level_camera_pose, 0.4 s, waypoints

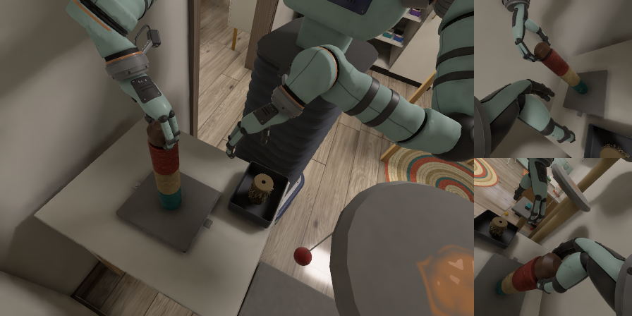R -94 364 320, -1 100 1, 70 1 -72, 44, tips 12 11 105, 18 68 105, 4 67 105. L 82 400 340, 0 100 0, 89 0 46, 72, tips 13 4 104, 18 -81 105, 3 -81 105. Base. Camera 672, 12 79 60, 99 -15 0
R477591330499600501570501428044t500500500i500500500m500500500 L521600335500600500589500546072t500500500i500500500m500500500 B500500500

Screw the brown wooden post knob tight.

R477591330500600501494501400029t503517497i499487498m500494499 L520600335500600500588500547072
